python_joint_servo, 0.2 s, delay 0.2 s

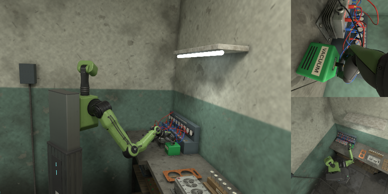R joints 15 32 96 -53 -34, 605 -450 893, 33 -77 -54, 92 39 1, 0, tips 14 38 105, 18 60 108, 6 45 63, -10 43 55. Torso joints 666. Base. Camera -730 -1160 1513, 78 61 -16, 62 -78 5
arm.servo_j([0.258, 0.552, 1.677, -0.928, -0.595])
arm.gripper.move(0.000)
arm.move_thumb(0.014, 0.038, 0.105)
arm.move_index(0.018, 0.060, 0.108)
arm.move_middle(0.006, 0.045, 0.063)
arm.move_ring(-0.010, 0.043, 0.055)
torso.move(0.666)
base.move(0.000, 0.000, 0.000)

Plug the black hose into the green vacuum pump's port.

arm.servo_j([0.266, 0.552, 1.677, -0.945, -0.599])
arm.move_thumb(0.022, 0.063, 0.087)
arm.move_index(0.025, 0.033, 0.088)
arm.move_ring(-0.010, 0.042, 0.056)
